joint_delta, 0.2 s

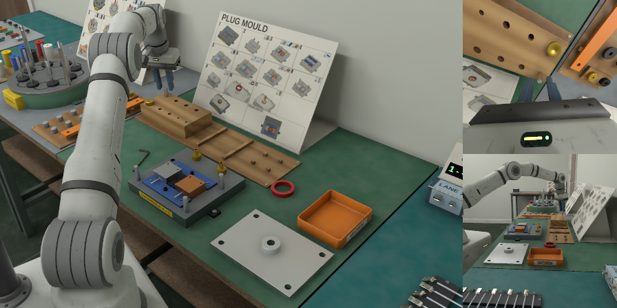R joints -55 56 46 -2 69 12, 503 616 85, 12 11 -99, -68 73 -1, 27. Torso joints 365. Camera -23 -626 729, 43 71 -56, 84 -54 -4

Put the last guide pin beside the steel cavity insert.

R500503522499470501500
